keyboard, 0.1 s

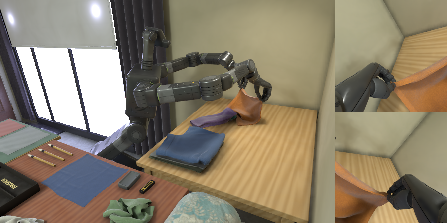R 490 481 1209, 3 100 0, 98 -3 18, 0, tips 17 47 122, 21 58 127, 4 49 124, -12 47 121, -27 49 109. L 447 480 1431, 3 100 1, -97 3 -25, 0, tips 17 -47 121, 22 -59 126, 5 -53 125, -12 -48 122, -27 -50 110. Base. Camera 1413, -3 40 92, 100 7 0

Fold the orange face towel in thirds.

R> d8 f7 w1 L> d8 f8 w2
